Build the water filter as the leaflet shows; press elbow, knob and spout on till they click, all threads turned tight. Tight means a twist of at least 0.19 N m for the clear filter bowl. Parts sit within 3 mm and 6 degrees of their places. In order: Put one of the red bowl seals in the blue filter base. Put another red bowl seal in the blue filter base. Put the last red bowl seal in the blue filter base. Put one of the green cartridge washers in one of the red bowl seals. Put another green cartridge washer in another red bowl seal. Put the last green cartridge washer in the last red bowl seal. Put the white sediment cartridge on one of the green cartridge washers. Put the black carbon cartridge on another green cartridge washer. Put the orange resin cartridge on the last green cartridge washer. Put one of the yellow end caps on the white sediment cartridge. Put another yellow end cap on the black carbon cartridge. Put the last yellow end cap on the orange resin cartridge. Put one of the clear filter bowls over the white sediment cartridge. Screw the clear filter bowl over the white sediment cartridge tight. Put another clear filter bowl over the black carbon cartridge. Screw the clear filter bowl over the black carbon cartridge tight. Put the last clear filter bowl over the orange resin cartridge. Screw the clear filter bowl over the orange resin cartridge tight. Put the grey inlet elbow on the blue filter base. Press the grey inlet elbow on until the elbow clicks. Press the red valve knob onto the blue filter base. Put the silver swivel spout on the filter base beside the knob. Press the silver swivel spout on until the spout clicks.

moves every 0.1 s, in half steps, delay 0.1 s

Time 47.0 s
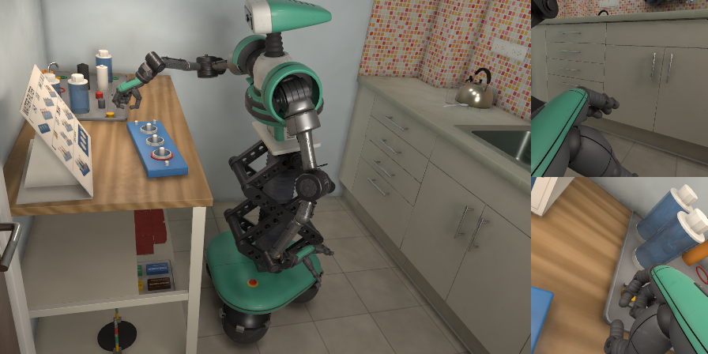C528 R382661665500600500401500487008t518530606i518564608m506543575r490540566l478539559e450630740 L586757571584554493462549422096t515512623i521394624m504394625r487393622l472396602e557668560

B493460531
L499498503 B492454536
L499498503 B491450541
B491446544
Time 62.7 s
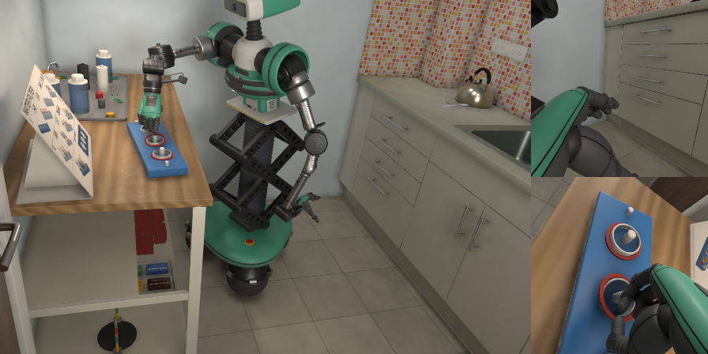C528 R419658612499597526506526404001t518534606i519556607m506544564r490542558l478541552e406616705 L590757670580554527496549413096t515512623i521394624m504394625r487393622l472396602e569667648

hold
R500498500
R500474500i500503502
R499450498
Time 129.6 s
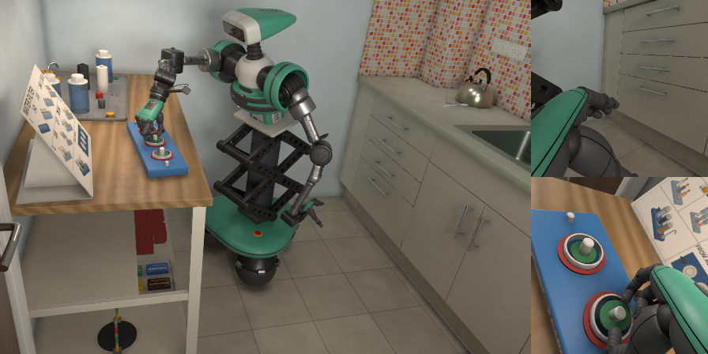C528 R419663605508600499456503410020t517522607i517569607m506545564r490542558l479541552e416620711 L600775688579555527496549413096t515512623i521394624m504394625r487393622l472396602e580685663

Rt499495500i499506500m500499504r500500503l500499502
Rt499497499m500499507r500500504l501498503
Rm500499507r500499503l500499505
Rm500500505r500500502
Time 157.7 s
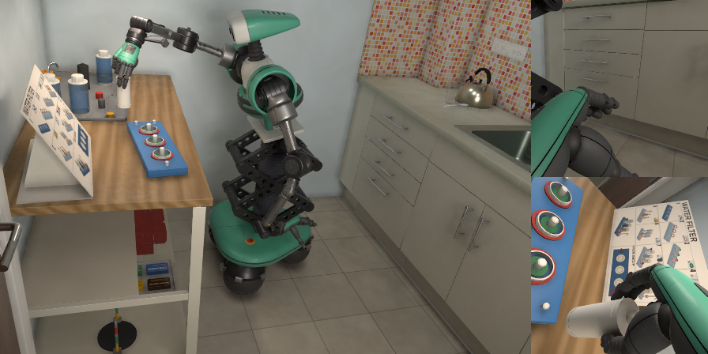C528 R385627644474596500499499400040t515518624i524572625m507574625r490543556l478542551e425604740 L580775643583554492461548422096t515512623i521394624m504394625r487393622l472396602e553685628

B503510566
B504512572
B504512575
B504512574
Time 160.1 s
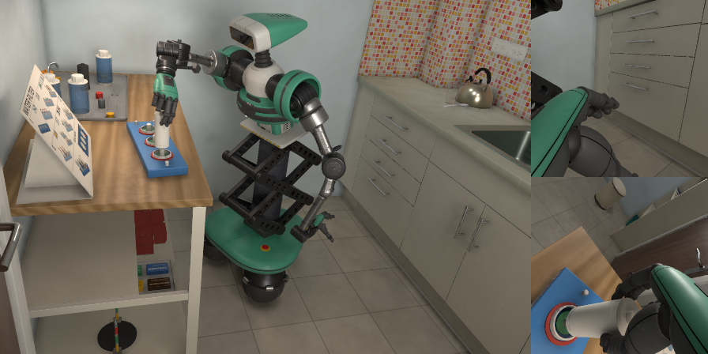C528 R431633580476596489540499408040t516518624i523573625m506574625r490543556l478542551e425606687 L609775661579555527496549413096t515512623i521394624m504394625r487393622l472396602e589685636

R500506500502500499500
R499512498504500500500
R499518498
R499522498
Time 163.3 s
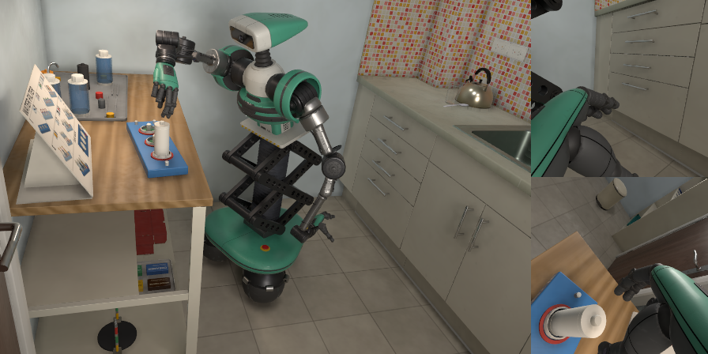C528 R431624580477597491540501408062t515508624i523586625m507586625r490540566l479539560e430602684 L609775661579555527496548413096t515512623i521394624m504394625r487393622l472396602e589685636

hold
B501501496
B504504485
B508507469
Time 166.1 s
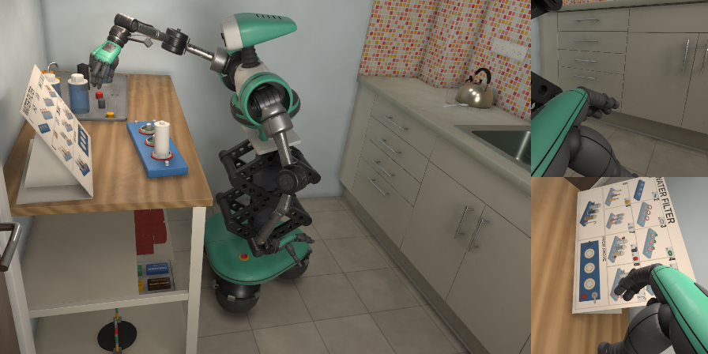C528 R370623631475597502476496403063t515508624i523586625m506586625r490540566l479539560e416603726 L574775611583555491460549422096t515512623i521394624m504394625r487393622l472396602e545685597

R448498603491536500500
R446500604491536500500
R447500606491536500500e509504577
R447500606491536500500e513502573
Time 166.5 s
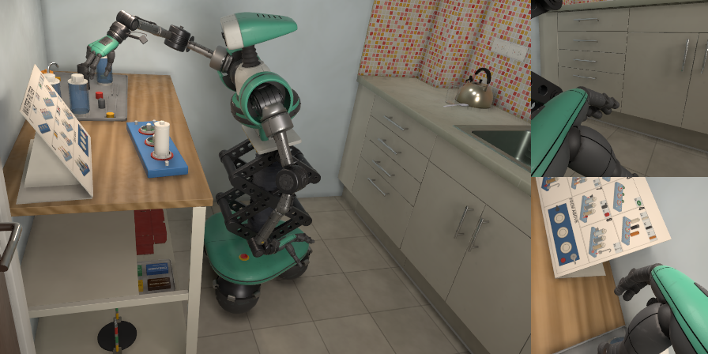C528 R359623652475597502453489413063t515508624i523586625m506586625r490540566l479539560e416603744 L574775611583555491460549422096t515512623i521394624m504394625r487393622l472396602e545685597

R449498605491536500500
R448496603492536502500
R448498603492536502500
R446502604491536500500e517508550
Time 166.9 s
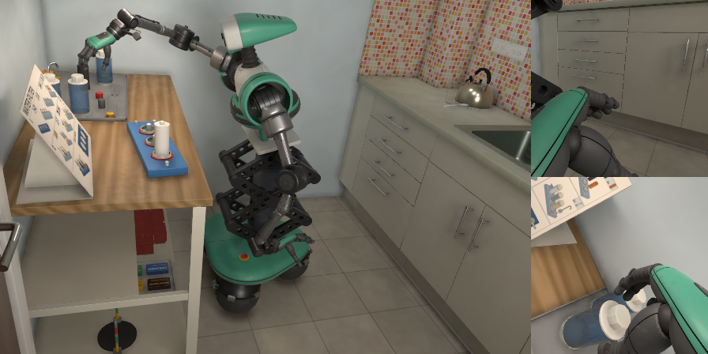C528 R349623673475597502432483428063t515508624i523586625m506586625r490540566l479539560e419605758 L574775611583555491460549422096t515512623i521394624m504394625r487393622l472396602e546685597

R447502606491536500500e518506545
R449504605491538500500e518506540
R448506603492536502500e515510535
R448508603492536502500e514512529
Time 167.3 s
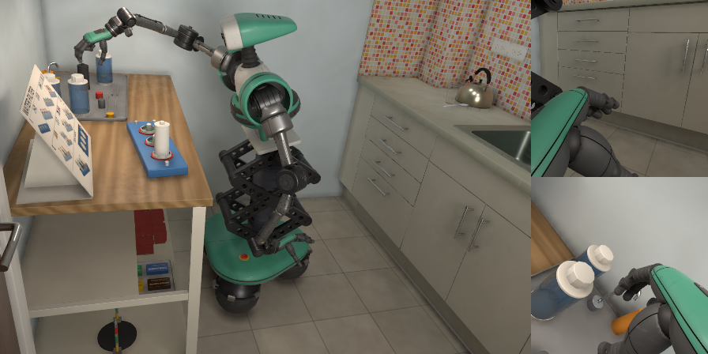C528 R340624691475597502419480446063t515508624i523586625m506586625r490540566l479539560e423606767 L574775611583555491460549422096t515512623i521394624m504394625r487393622l472396602e545685597

R448510603492536502500e512512525
R448514603491536500500e510512522
R448516603491536500500e506512515
R448518603491536500500e504512511
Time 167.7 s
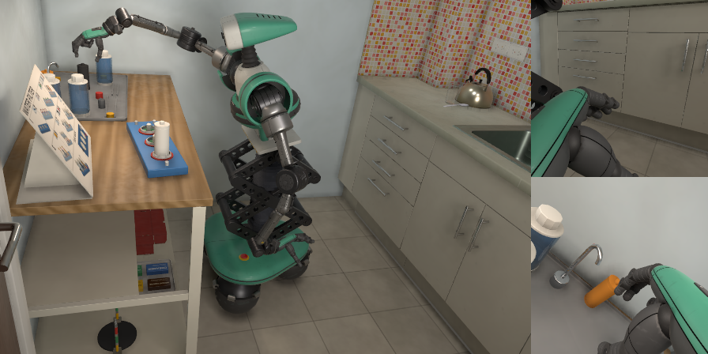C528 R330626712474597502408476469063t515508624i523586625m506586625r490540566l479539560e425609773 L574775611583555491460548422096t515512623i521394624m504394625r487393622l472396602e545685597

R448516603492536502500e505506509
R450518602492536502500
R453520595492534502500
R467532567494524501500
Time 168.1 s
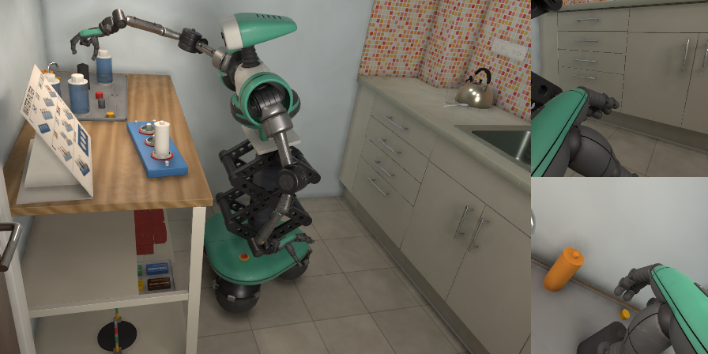C528 R318630735475597503403475498063t515508624i523586625m506586625r490540566l479539560e426611774 L574775611583555491460548422096t515512623i521394624m504394625r487393622l472396602e545685597

R481540536497512502500
R494530510
R499510503501502502500
hold
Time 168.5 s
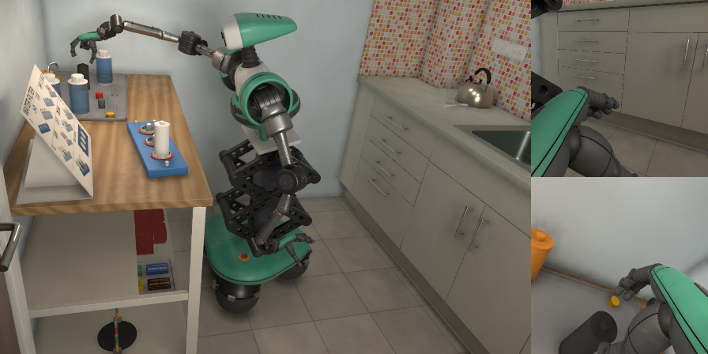C528 R313637745474597502404474510063t515508624i523586625m506586625r490540566l479539560e425614775 L574775611583555491460549422096t515512623i521394624m504394625r487393622l472396602e545685597

hold
hold
R498510501
R496522505499500498500
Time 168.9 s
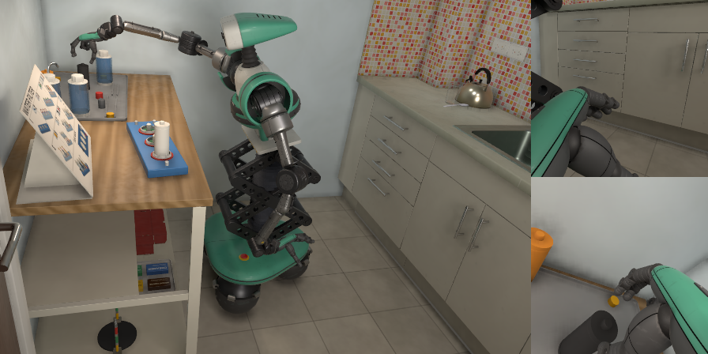C528 R313637745474596503404474510063t515508624i523586625m506586625r490540566l479539560e425614775 L574775611583555491460549422096t515512623i521394624m504394625r487393622l472396602e545685597

R497538506
R497544504t500503500i500497500m500497500
R500550500t500505500i500495500m500495500
R502548499t500505500i500495500m500495500
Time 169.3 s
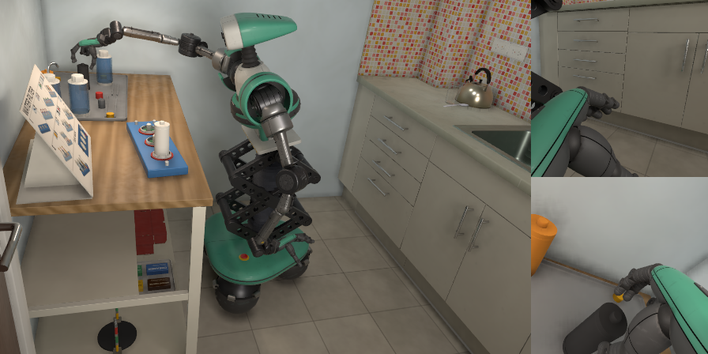C528 R313644746475597503404475511060t515509624i523584625m506585625r490540566l479539560e425616775 L574775611583555491460549422096t515512623i521394624m504394625r487393622l472396602e545685597

R502532499t500505500i500495500m500495500
R500512500t500504500i500495500m500495500
R500500500500498500500t500504500i500495500m500495500
Rt500504500i500495500m500495500e500492500
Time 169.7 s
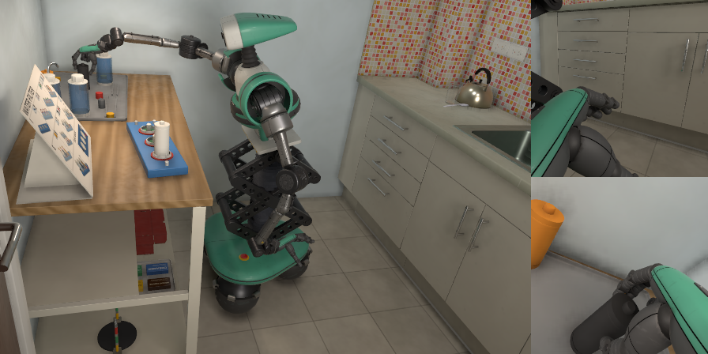C528 R313650746475597503404474511048t515515624i523578625m506579625r490540566l479539560e426618776 L574775611583555491460549422096t515512623i521394624m504394625r487393622l472396602e545685597

Rt500504500i500495500m500498500
Rt500503500i500499500
Rt501511499i500496500m500495499r500500498l500500498
Rt502519497i499492499m500491498r500500497
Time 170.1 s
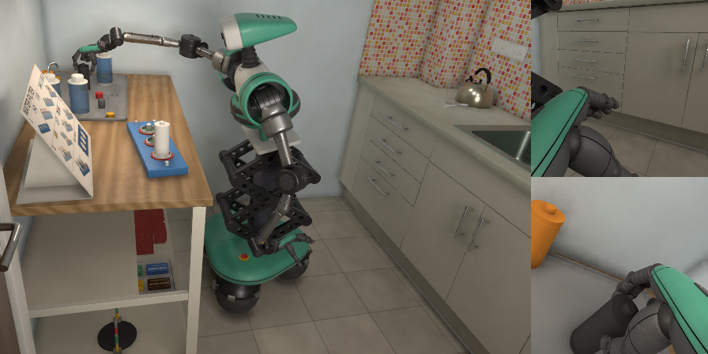C528 R313650746475597502404475510045t515516625i524576625m506577625r490540566l479539559e426617776 L574775611583555491460549422096t515512623i521394624m504394625r487393622l472396602e545685597

Rt502521495i499490498m500489497l501500497
Rt501522495i499488498m499487497r500500497
Ri499488498r500500497l501501498
R504490495l501501498
R509474488500496500500t501522495m500488497r500500497l500500498
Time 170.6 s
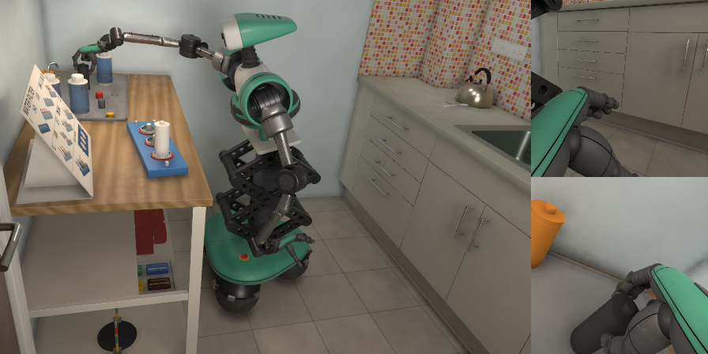C528 R313650746475597502404475510042t515518624i524575625m506576625r490540562l479539556e426617776 L574775611583555491460549422096t515512623i521394624m504394625r487393622l472396602e545685597

R523460468500486500500l500500498
R545458442500474500500
R564460422500466500500r500501497l500501498
R571464414500462500500
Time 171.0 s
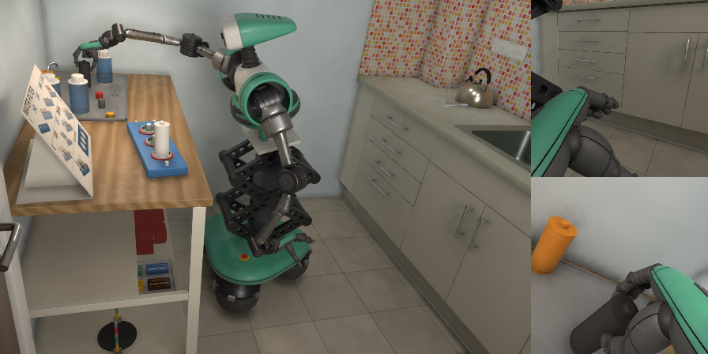C528 R317644739475597500403475501042t515518624i524574625m506575625r490540559l479540554e427616778 L574775611583555491460549422096t515512623i521394624m504394625r487393622l472396602e545685597

R570464412500462500500e517490518
R568466413500462500500r499501499l500501499e510488510
R569464411500462500500e508488507
R569466411499460498500
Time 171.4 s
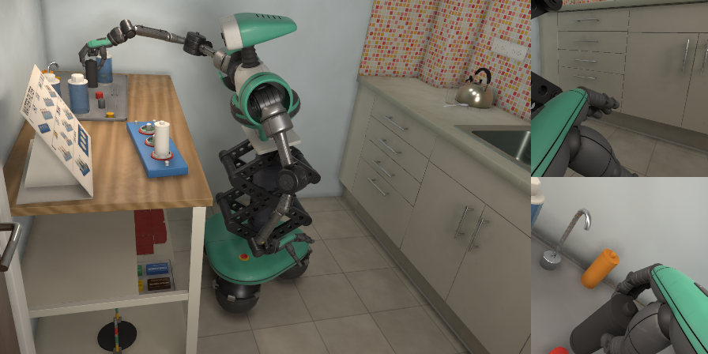C528 R331637722475597494406474476042t515518624i524574625m506575625r490541557l479541552e431615782 L574775611583555491460548422096t515512623i521394624m504394625r487393622l472396602e545685597

R569468411499460498500r500501499
R570472412499462498500
R571478410500462500500
R571480410500460500500e488490484
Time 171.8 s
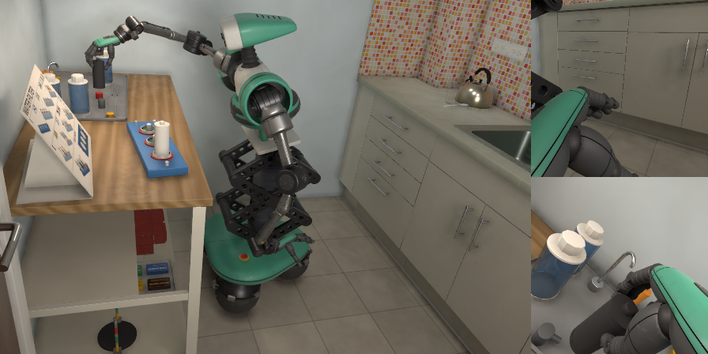C528 R345631704478597488416475452042t515518624i524574625m506575625r490542556l478542551e430613781 L574775611583555491460549422096t515512623i521394624m504394625r487393622l472396602e546685597

R569484411499460498500e486490480
R569488411499460498500e485490478
R571494410499460498500e484492475
R571496410500460500500
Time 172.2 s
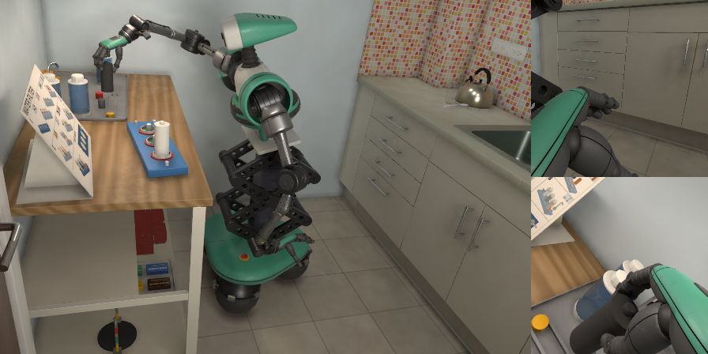C528 R359628685482597482432475431042t515518624i524574625m506575625r490542556l478542551e428612778 L574775611583555491460549422096t515512623i521394624m504394625r487393622l472396602e545685597

R571496410500462500500
R571498410500462500500
R570500408499460498500
R570500408499460498500e474500450
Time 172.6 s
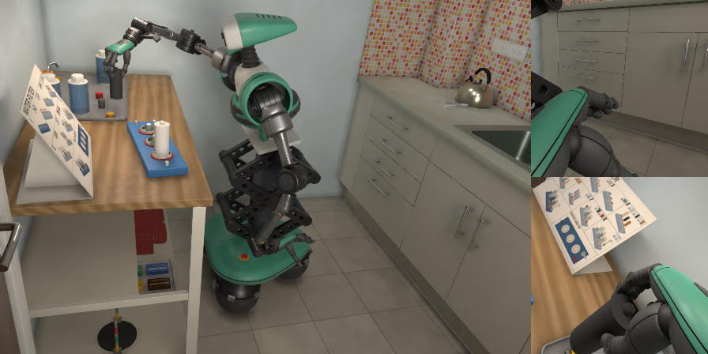C528 R371628669487597479450475417042t515518624i524574625m506575625r490542556l478542551e423611771 L574775611583555491460548422096t515512623i521394624m504394625r487393622l472396602e545685597

R571500410499460498500e475496443
R571498410500460500500e475498436
R572496409498460501500e476500429
R571500407500462500500e478504425
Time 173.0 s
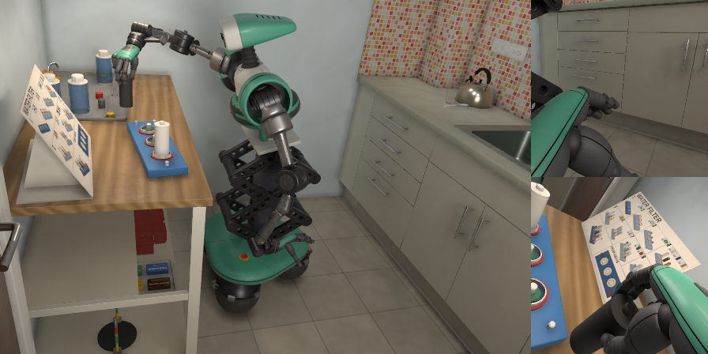C528 R385628651494597476475475406042t515518624i524574625m506575625r490542556l478542551e418611759 L574775611583555491460549422096t515512623i521394624m504394625r487393622l472396602e546685597

R570502408499462498500e481506417
R570498408499460498500e486506414
R571498410498460501500
R572500409500460500500
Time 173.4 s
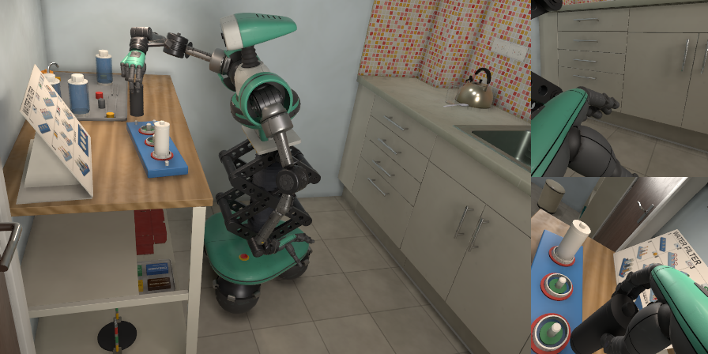C528 R401628630502597475504475403042t515518624i524574625m506575625r490542556l478542551e414611742 L574775611583555491460549422096t515512623i521394624m504394625r487393622l472396602e545685597

R571500410500462500500
R569502411500462500500e512508392
R555514427498468501500e515508416
R536526454497480499500
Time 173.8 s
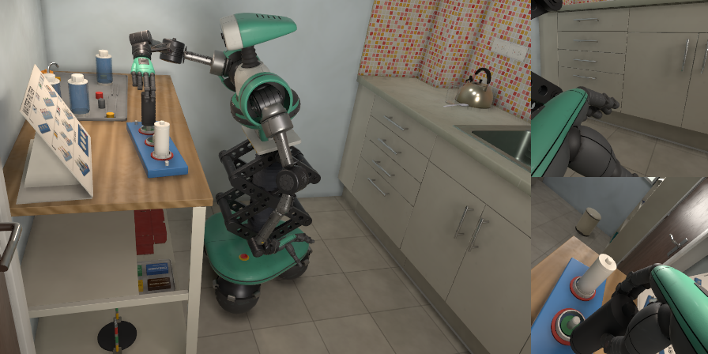C528 R415628611508597477531476408042t515518624i524574625m506575625r490542556l478542551e414613721 L574775611583555491460549422096t515512623i521394624m504394625r487393622l472396602e545685597

R515528482
R503516498
R501504502500500500500
hold
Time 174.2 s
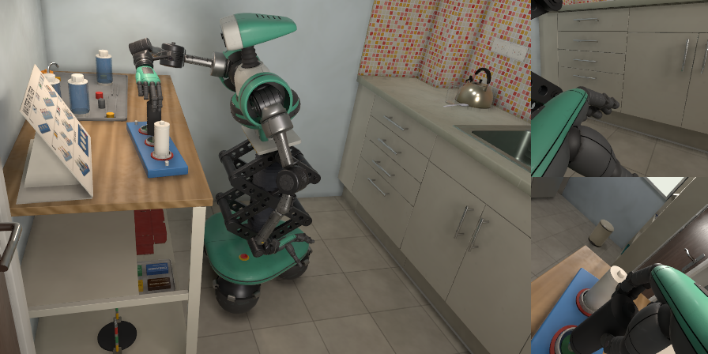C528 R420633605511597477539474411042t515518624i524574625m506575625r490542556l478542551e416616715 L574775611583555491460549422096t515512623i521394624m504394625r487393622l472396602e546685597

hold
R503506498501500502500
R506514499504500503500
R506524499504500503500
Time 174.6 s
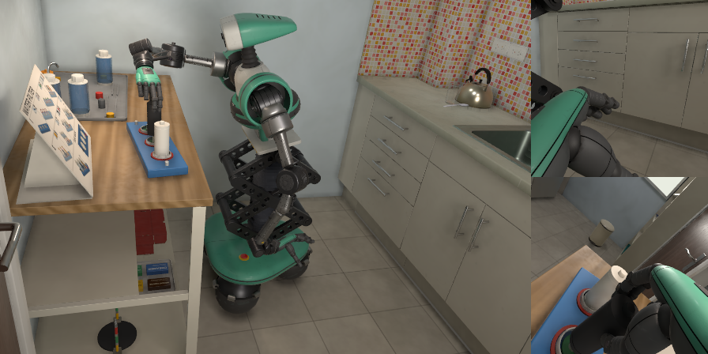C528 R420634605510597477539475411042t515518624i524574625m506575625r490542556l478542551e416616715 L574775611583555491460549422096t515512623i521394624m504394625r487393622l472396602e546685597

R504528500
R500532500
R500530500
R500520500
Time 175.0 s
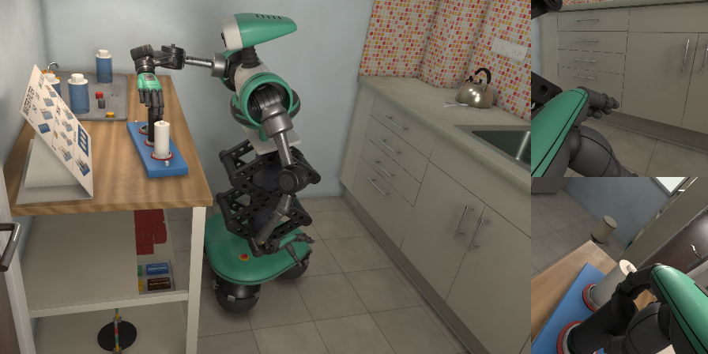C528 R421639605509597479539477411042t515518624i524574625m506575625r490542556l478542551e415618715 L574775611583555491460549422096t515512623i521394624m504394625r487393622l472396602e546685597

hold
hold
hold
R500500500
Rt500517497i498491498m501492498
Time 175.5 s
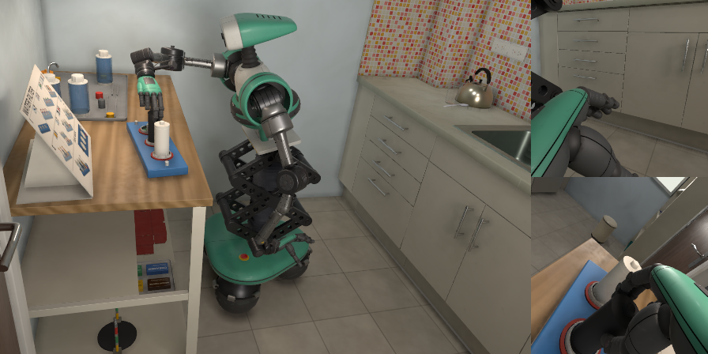C528 R421641605509597479539477411042t515518624i524574625m506575625r490542556l478542551e415619715 L574775611583555491460548422096t515512623i521394624m504394625r487393622l472396602e545685597

Rt500506499i499497499m500497499
R500500500t500499500i500501500m500501500
Rt500499500
Rt500499500i500502500m500502500
Rt500498500i500503500m500502500
Rt500495500i500507500m500506500r500499501l500499501
Rm500505500r500497503l500498504
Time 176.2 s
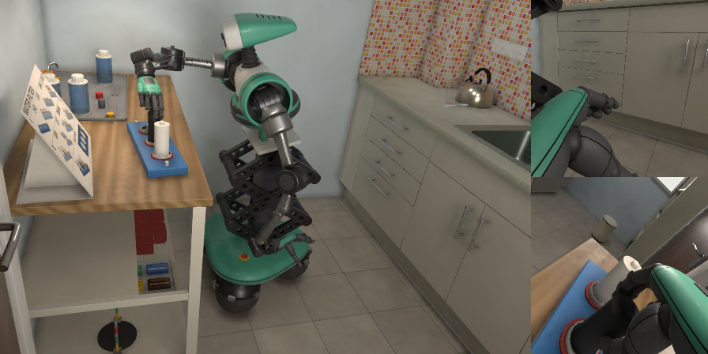C528 R421641605509597479539477411047t515515624i524577625m506578625r490542556l478542551e415619715 L574775611583555491460549422096t515512623i521394624m504394625r487393622l472396602e546685597

Rt500497500r500498506l500499503
Ri500501500l501498503
R500494500t500501500r500500503l501499504
R500476500r500500502l501499504
